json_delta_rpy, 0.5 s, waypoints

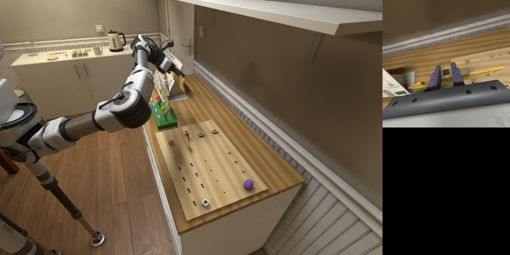R 829 232 1154, 76 1 -64, 1 -100 0, 23. Base. Camera 561 -578 1498, 29 73 -62, 93 -37 1

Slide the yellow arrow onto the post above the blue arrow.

{"arm": {"position": {"x": -61.0, "y": 86.7, "z": 89.5}, "rotation": {"roll": -0.3, "pitch": 0.0, "yaw": -0.1}, "grip": 0.00}}
